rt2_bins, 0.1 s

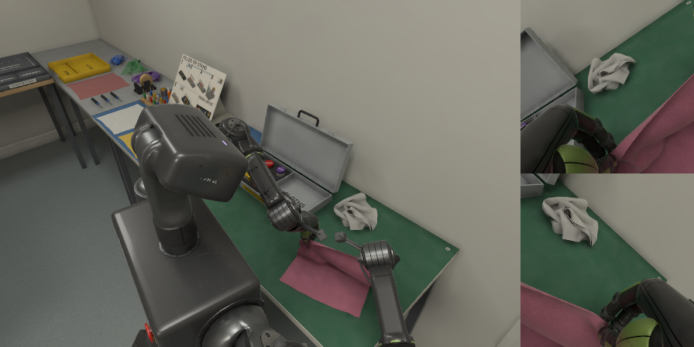R 524 -37 87, -2 5 -100, 93 37 0, 0, tips 16 53 121, 24 62 125, 5 53 122, -10 43 56, -22 41 51. L 416 132 115, 2 1 -100, -93 -37 -2, 0, tips 16 -52 121, 24 -62 124, 6 -51 121, -10 -43 56, -22 -42 51. Base. Camera -51 -407 937, 39 68 -62, 86 -52 -2

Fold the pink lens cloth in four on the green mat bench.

0 132 131 128 129 126 124 255 128 128 128 128 128 128 128 128 128 128 128 128 128 128 128 134 133 124 128 127 124 255 128 128 128 128 128 128 128 128 128 128 128 128 128 128 128 128 128 128
